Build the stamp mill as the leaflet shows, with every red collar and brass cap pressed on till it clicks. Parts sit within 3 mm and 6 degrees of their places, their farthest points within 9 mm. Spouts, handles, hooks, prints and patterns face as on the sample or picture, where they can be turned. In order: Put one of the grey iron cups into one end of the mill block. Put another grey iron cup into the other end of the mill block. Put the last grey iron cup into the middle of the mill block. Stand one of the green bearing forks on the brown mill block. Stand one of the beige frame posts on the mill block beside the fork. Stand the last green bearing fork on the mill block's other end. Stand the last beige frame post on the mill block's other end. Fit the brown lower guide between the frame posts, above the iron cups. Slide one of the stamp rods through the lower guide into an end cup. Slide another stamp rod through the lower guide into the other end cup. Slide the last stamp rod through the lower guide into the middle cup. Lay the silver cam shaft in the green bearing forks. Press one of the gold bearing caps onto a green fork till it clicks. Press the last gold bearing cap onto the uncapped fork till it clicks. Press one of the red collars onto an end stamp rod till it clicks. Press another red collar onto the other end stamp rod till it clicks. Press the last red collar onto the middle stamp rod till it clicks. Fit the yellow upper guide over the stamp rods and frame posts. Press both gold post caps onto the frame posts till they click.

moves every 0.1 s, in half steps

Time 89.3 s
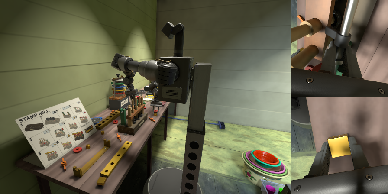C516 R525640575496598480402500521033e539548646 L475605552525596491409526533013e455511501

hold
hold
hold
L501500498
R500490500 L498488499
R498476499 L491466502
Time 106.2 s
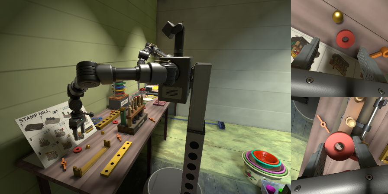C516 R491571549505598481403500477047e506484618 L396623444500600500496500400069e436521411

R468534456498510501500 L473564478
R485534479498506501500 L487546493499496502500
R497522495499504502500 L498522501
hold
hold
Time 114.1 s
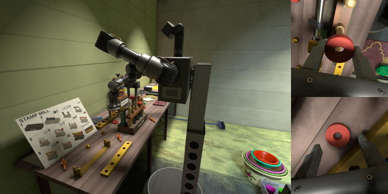C516 R431634537500600500414500450065e478534564 L474577510500600500594500466047e444482464

hold
hold
hold
R502500499
R504500499 L501498498
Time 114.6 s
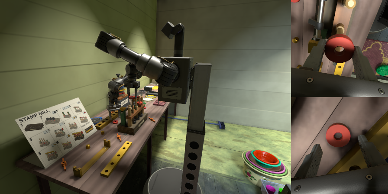C516 R432634537500600500414500450065e478534565 L474577510500600500594500466047e444482464

hold
R502500501
hold
hold
R500506500 L500510500
R502512501 L501520502501500498500
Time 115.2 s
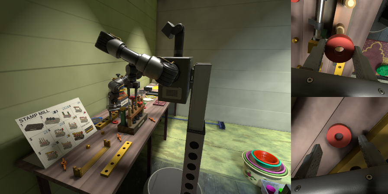C516 R432635537500600500414500450065e478535565 L474578510500600500594500466047e444482464

R502518501 L501526502
R500520500 L500528500
R501522498 L500540500
R501522498 L500554500
R500520500 L500562500e492546523
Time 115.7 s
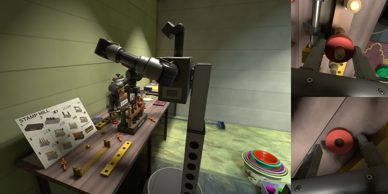C516 R432640536500600500414500450065e479539563 L474589510501600500594499466047e441490467

R499518502e505524497 L500564500
R502516501 L500558500
R502514501 L502548501
R500508500 L501538498
R500506500 L501528498
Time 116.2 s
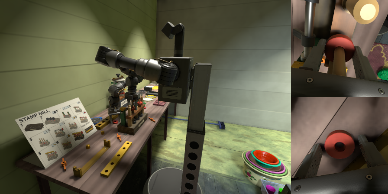C516 R433643537500600500414500450065e479543562 L474600510500600500594500466047e439501470

R500504500 L500526500
L498526499498500499500
hold
R496502501500500500471
hold
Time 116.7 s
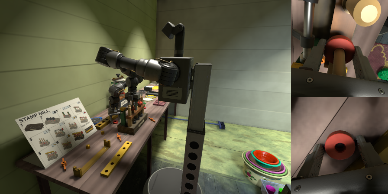C516 R433644537500600500414500450052e480544562 L474601510500600500594500466047e439502471

R498500499
hold
hold
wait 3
R495502503
hold
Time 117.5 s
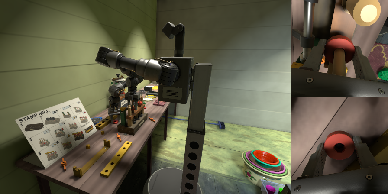C516 R432644537500600500414500450048e480544562 L474601510500600500594500466047e439502471

hold
hold
L498510499
L498502499500500500514
L498500499
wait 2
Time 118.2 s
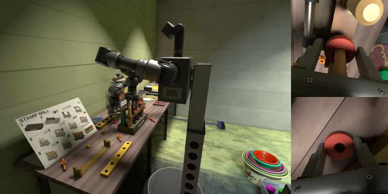C516 R432644537500600500414500450048e480544562 L474601510500600500594500466061e439502471

R500498500 L502494501
R502484499 L502472501
R502468499500498500500 L500446500
R506448500500496500500 L500416500
R513430497500494500500 L501398498e521412468
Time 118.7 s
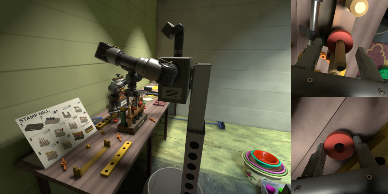C516 R432638537500600500414500449048e479539565 L474591510500600500594500466061e440493468

R519422497500492500500 L497400489501500498500e519416451
R524420496500490500500 L488414474502500499500e514432433
R524420494499490498500 L473442445502500499500
R525422492499492498500 L459472421505500497503
R524422494501492498500 L453504403505500497500
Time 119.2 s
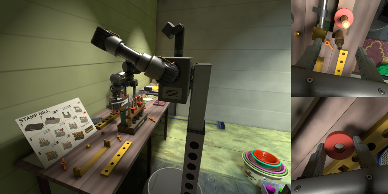C516 R438617535499600500418499442048e478523575 L469572500501600503594500466061e442479448

R527422493500492500500e506436518 L457528398505498497500
R531424494500492500500e508426517 L465544400504498499500
R535424495500490500500e510428515 L472552404504500499500
R539426494501490498500e512436516 L477558407504500499500
R539428492501492498500e513440512 L481564408504500499500
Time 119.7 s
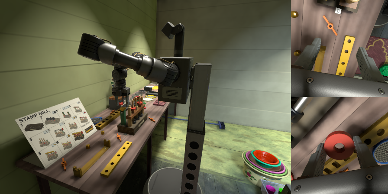C516 R447597534499600500424499435048e480505580 L460583474503600508594500467064e439492415

R542430490501492498500e517432507 L483566407506500500500
R544432489501492498500e521428506 L490568406506498500500
R551436489501492498500e522438510 L495568408504498499500
R556436490500492500500 L497568408504500499500
R561444489500490500500 L500570413504500499500
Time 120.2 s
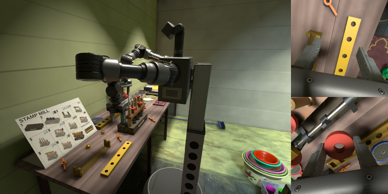C516 R459579531499600501428500430048e486489582 L457601450504599513594500467064e449511385

R565452488499490498500 L504574414504498499500
R570468485499492498500 L506578415504498499500
R570486487501492498500 L509580420506500500500
R561508489501492498500 L510584432504500499500
R548524490501494498500 L510584445504500499500
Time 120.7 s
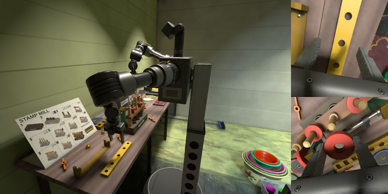C516 R476573527499600501434500425048e488484584 L459622429506598518595500468064e468525365

R531530494500496500500 L505568466504500499500
R513524497 L502548484
R504514499 L499524496
R502506501 L500508500
hold
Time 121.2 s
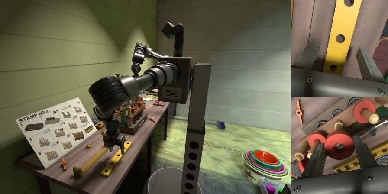C516 R480578526499600501436500423048e487487583 L460633424507598520595500468064e470529363

hold
hold
hold
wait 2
R502498501
hold
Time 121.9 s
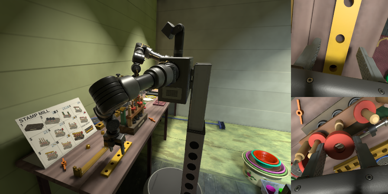C516 R480578526499600501436500424048e487487583 L460633424506598520595500468064e470529363

hold
hold
R500512500500498500500 L501506502
R501524498e493512496 L503514505
R501536498e489522495 L502522507
R500544500e486532496 L502526507
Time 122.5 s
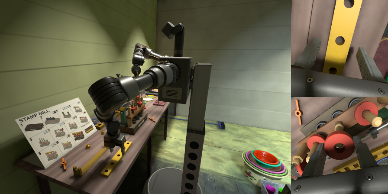C516 R480582526499600500436500423048e485489582 L460635425506598519595500468064e469530364

R499558502e485544496 L502528507e494518509
R500568500e483552493 L502526507e496518507
R500572500e483556493 L503522505e494514509
R502564501500500500500e487550494 L501518504e494510507
R502552501 L501514504
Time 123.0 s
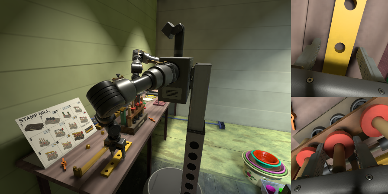C516 R480599526500600501436500423048e481502581 L461642426506598519595500468064e467534366

R500536500 L501510502
R499524502
R499518502
hold
L498500501501500498467
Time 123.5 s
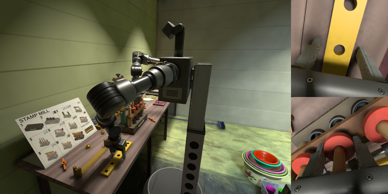C516 R480602526499600500436500423047e481505580 L461643427506598520595500468064e466535367

hold
L499500502500500500500
hold
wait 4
R499510502
R499504502501500498514
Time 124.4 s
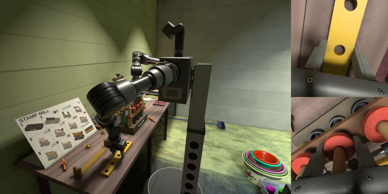C516 R480602526499600500436500423047e481505580 L461643427507598520595500468043e466535367

R499504502
hold
hold
R501498502
R501476502
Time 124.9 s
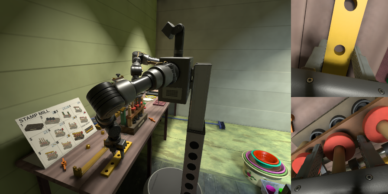C516 R480601526500600501436501423061e481505580 L461643427507598520595500468043e466535367

R499454502
R500460500
R501482498500500500497 L500500500
hold
hold
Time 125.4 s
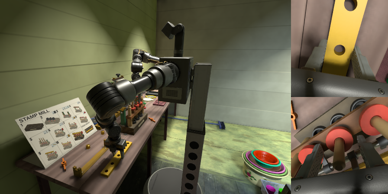C516 R480595526500600501436500423061e482500581 L461643427507598520595500468043e466535367

R499500502500500500460
hold
R502500501
hold
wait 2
R500502500
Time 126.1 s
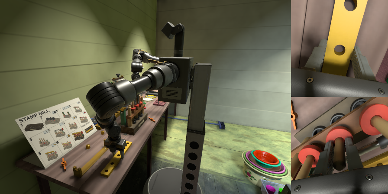C516 R480595526500600501436500423021e482500581 L461643427507598520595500468043e466535367

R500512500
R500522500
R500528500
R499530502
R499534502
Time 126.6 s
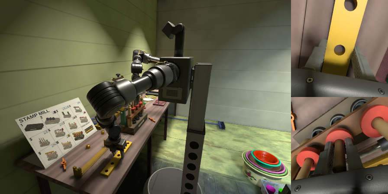C516 R480597526500600501436500423021e481502581 L461643427506598520595500468043e466535367

R499538502
hold
hold
R499526502
R499512502
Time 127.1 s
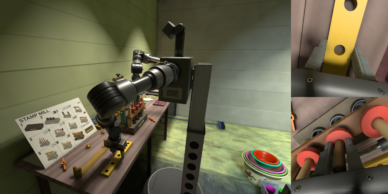C516 R480597526500600501436500423021e481502581 L461643427507598520595500468043e466535367

R499502502
R499492502
hold
R500494500
hold
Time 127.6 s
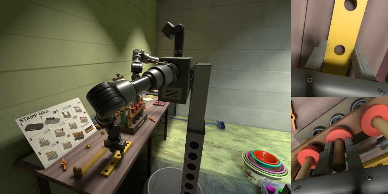C516 R480596526500600501436500423021e482501581 L461643427507598520595500468043e466535367

hold
hold
hold
R502500501
R502496501 L500496500
R500482500e504480499 L499472502
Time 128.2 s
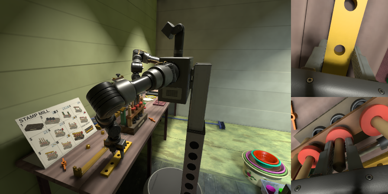C516 R480595526500600501436501423021e482501581 L461642427507598520595500468043e466535367

R500464500e510464503 L498444506
R502442501 L493414517
R503426503 L490396528
R502420507 L483390541
R502424517 L481392547
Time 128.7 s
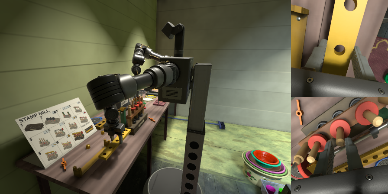C516 R481578527500600501436500423021e486488583 L458619433506598520595500468043e467527365

R505432536 L480394553
R508442556 L481394555e460448533
R512456573e546458568 L483398557
R515468583500500500529e556454569 L484400562500502500500
R516478587e559464574 L484402568
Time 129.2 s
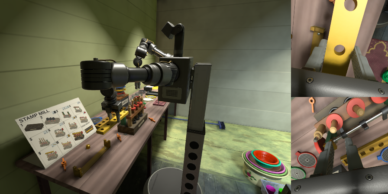C516 R483566544500600500436500423022e497476597 L453592448506598520595500467043e458514374

R514486587e553484574 L487406573
R514492588e550498577 L489414582e458422574
R514494588e553504574 L491426591e460420582
R513496590e555506573 L496438600e460432595
R514498588e556510569 L505450607e460448603
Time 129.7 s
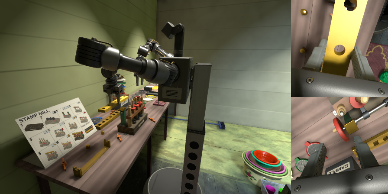C516 R487564566500600500436500423050e512475617 L451572471507598519594500467043e447496394

R514500588e560506561 L514462611e463456610
R514504587e565496552 L522472611e470462614
R514510587e563500550 L531478610e476468616
R515516585e557516550 L542482608502502501500e483472620
R515526583e549530550 L552488607e489476619
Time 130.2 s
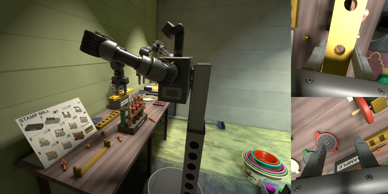C516 R490566589500600500436500423050e528477632 L459566499506598519594500467043e440486424

R513534578e542536544 L560492603e497482619
R510542565 L565502598e503488623
R507546545 L570514589e508498620
R504538526 L567532576e510512612
R501528511 L560546561e509526600
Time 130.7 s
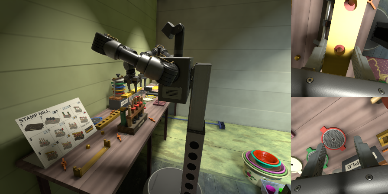C516 R492577602500600500436500423050e534486640 L476570523506598519594500466043e441484456

R499514502 L541548540e504532571
L522542518e498530539
R501500498 L507524504
hold
L501498498500502500500
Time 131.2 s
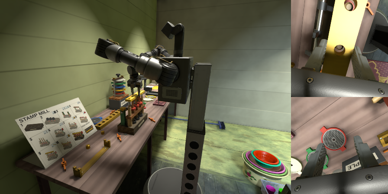C516 R492578602500600501436500423050e534487641 L480577527507598520594500466043e441490467

hold
hold
L500512500
L500524500
L500532500
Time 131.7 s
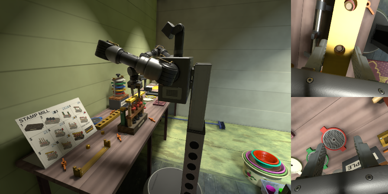C516 R493578602500600500436500423050e534487641 L481580527507598520594500466043e441492467

L498532499500498500500
L500532500
L500532500
L501530498
L501526498500500500500
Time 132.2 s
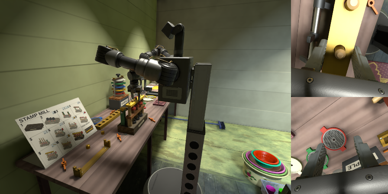C516 R493578602500600501436500423050e534487641 L480589527507598520594500466043e439499469

L500516500
hold
hold
hold
L498502499
L498502499500500500512
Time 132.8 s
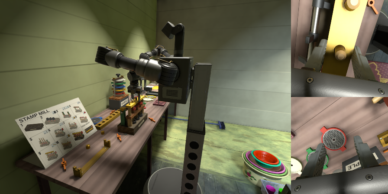C516 R493578602500600501436500423050e534487641 L481589527507598520594500466043e439500469

L498500499
hold
L500500500
R497500495500498500495 L500496500
R485500479498492501500 L500478500
